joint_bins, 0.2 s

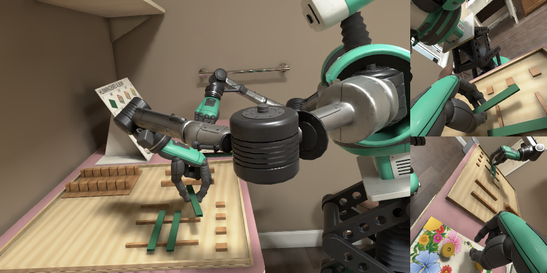R joints 57 37 -21 96 82 -96 -64, 553 -186 70, 20 2 -98, -9 100 1, 4, tips 15 33 124, 16 61 126, 7 43 74, -10 41 66, -21 39 60. L joints 96 60 -80 92 121 -109 -112, 447 269 60, -2 -2 -100, 87 49 -3, 9, tips 15 -34 124, 24 -57 125, 6 -58 125, -10 -41 56, -22 -42 51. Torso joints 142. Base. Camera 182 928 385, 31 -91 -26, -95 -31 -7

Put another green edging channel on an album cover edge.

131 127 128 121 128 128 127 11 128 128 128 128 128 128 128 128 128 128 128 128 128 128 128 125 120 132 129 134 148 159 0 128 128 128 128 128 128 128 128 128 128 127 128 128 128 128 128 128 128 128
